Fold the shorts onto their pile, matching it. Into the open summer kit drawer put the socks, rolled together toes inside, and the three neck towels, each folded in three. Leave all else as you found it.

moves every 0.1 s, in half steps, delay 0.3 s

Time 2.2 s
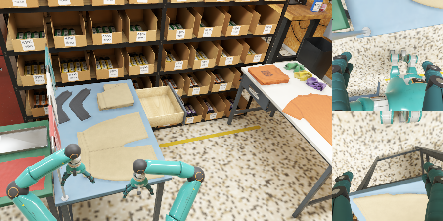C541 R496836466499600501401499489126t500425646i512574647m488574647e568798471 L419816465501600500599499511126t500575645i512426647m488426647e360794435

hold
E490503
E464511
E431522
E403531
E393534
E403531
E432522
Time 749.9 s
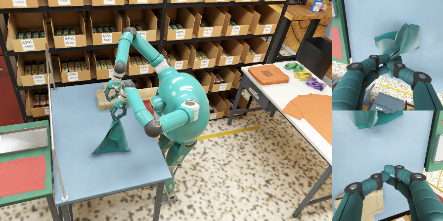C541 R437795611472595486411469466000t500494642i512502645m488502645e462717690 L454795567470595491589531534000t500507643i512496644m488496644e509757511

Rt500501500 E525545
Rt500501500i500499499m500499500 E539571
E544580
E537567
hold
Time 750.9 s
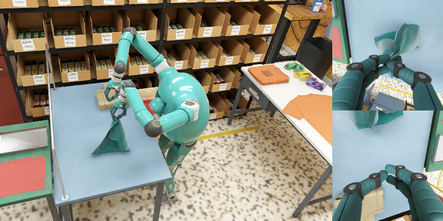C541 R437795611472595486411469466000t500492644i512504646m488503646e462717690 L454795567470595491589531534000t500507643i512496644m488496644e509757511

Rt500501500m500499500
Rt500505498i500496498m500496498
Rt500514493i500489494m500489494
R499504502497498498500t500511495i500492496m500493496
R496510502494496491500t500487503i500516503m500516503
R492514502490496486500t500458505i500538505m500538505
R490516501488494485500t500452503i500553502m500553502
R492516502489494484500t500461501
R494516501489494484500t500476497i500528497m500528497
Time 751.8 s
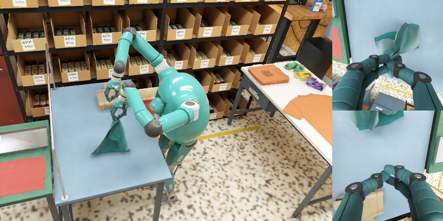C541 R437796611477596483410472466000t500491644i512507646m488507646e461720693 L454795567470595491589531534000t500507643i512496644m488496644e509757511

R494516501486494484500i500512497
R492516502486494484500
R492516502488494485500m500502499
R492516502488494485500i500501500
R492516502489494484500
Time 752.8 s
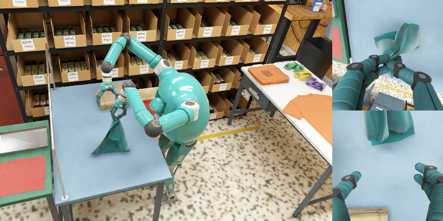C541 R434805612506593463409490460100t500441645i512558647m488558646e453735703 L454795567470595491589531534000t500507643i512496644m488496644e509757511

R493518500489494484500
R493518500488494485500e491526503
R493516503488496485500
R493518503488496485500
R495518497488494485500
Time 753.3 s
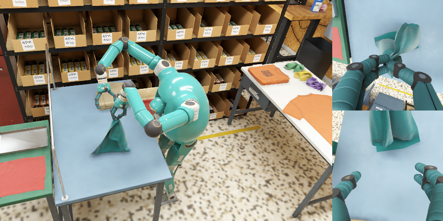C541 R432809612522586453411499455100t500441645i512558647m488558646e450745706 L454795567470595491589531534000t500507643i512496644m488496644e509757511

R502520489489494484500
R509522482491494485500e485544490
R512524477490494486500e487552491
R512524477489496488500e487556491
R512522477490496486500e489554491
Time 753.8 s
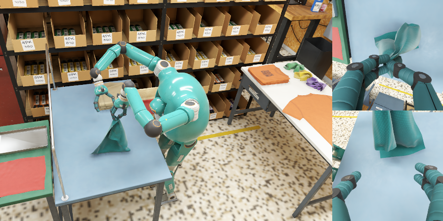C541 R431814611538575446414507450100t500441645i512558647m488558646e446756705 L454795567470595491589531534000t500507643i512496644m488496644e509757511

R514526475490494486500e489558488
R514522475490494486500e491558487
R515524476490496486500e493558486
R514522475490496486500e496558483
R515524476490494486500e498560482
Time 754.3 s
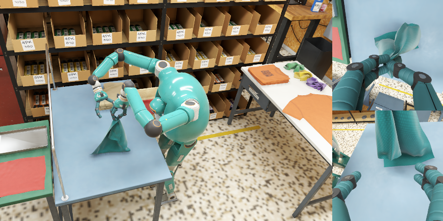C541 R435820604549564441418513445100t500441645i512558647m488558646e443771701 L454795567470595491589531534000t500507643i512496644m488496644e509757511

R512524477490494486500e500560481
R512526477490496486500e502562478
R514522475490496486500e505560477
R514524475490496486500e507560474
R515526476490494486500e507556471
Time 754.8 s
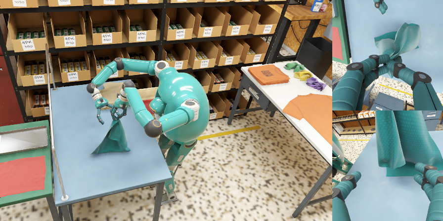C541 R439827598560552439423518439100t500441645i512558647m488558646e443787696 L454795567470595491589531534000t500507643i512496644m488496644e509757511

R510518480490496489500e506538475
R507510490e503518488
hold
hold
hold
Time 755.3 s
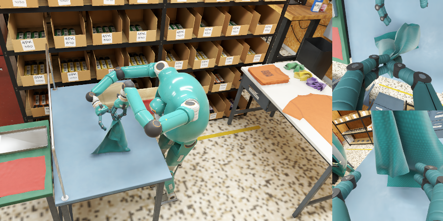C541 R442832592567539437427521435100t500441645i512558647m488558646e444798690 L454795567470595491589531534000t500507643i512496644m488496644e509757511

hold
hold
hold
hold
hold
R503506488
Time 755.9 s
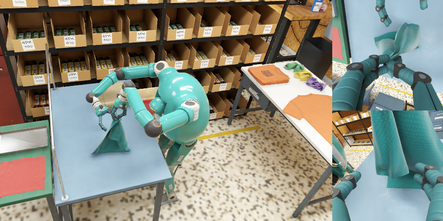C541 R443832592567539437427521435100t500441645i512558647m488558646e444798690 L454795567470595491589531534000t500507643i512496644m488496644e509757511

R508512477
R510514473
R511512476
R515512476
R519514479
R520514480
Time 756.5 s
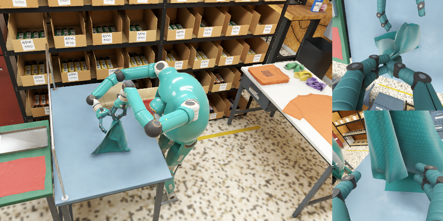C541 R444835587567539437427521435100t500441645i512558647m488558646e444800686 L454795567470595491589531534000t500507643i512496644m488496644e509757511

R519512481
R512508489
hold
hold
hold
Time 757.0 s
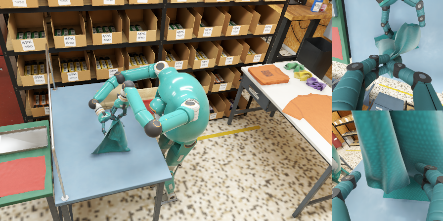C541 R449838582567539437427521435100t500441645i512558647m488558646e445803683 L454795567470595491589531534000t500507643i512496644m488496644e509757511

Rt500509500i500492500m500491500
Rt500513500i500488500m500488500
Ri500488500m500487500
Rt500507500i500488500m500488500
Rt500504500i500488500m500488500
Rt500503500i500488500m500488500
Rt500506500i500488500m500488500
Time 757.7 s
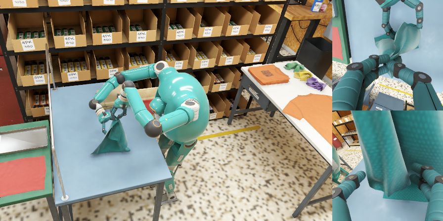C541 R449838582567539437427521435078t500452645i512547647m488547646e445803683 L454795567470595491589531534000t500507643i512496644m488496644e509757511

Rt500508500i500488500m500488500
Rt500511500i500495500m500495500
Rt500512500i500495500m500495500
Rt500511500i500496500m500497500
Rt500508498i500490498m500491498
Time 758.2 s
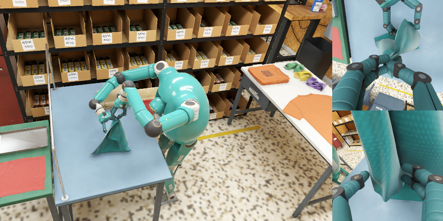C541 R449838582567539437427521435053t500460645i512530647m488530647e445803683 L454795567470595491589531534000t500507643i512496644m488496644e509757511

Rt500518494i500482495m500482495
Rt500522492i500478493m500478493
Rt500515495i500486496m500485496
Rt500504500i500494500m500494500
Rt500496504i500500503m500500503
